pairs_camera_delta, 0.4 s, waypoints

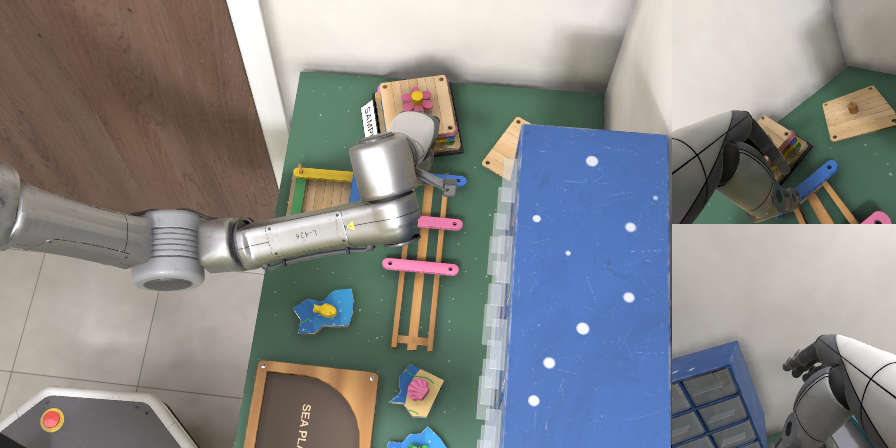R 8 311 906, 62 -23 75, 74 48 -47, 104, tips 9 -10 133, 25 112 135, 7 113 135, -11 113 131. L 134 -88 1451, 15 40 91, -26 90 -35, 9, tips 16 -32 134, 17 -69 136, 7 -47 80, -11 -43 71. Base. Camera 1348, -7 -42 -90

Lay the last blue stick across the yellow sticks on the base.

R: position x=+0 y=+0 z=+0 rotation rx=+0.0 ry=-0.1 rz=+0.0 | L: position x=+7 y=+4 z=+15 rotation rx=-3.6 ry=-0.7 rz=-7.6 grip=+1 thumb thumb_x=+1 thumb_y=-1 thumb_z=+0 index index_x=+0 index_y=+0 index_z=+0 middle middle_x=+0 middle_y=+0 middle_z=+0 ring ring_x=+0 ring_y=+0 ring_z=+0 | base forward=+0 left=+0 turn_left=+0.0
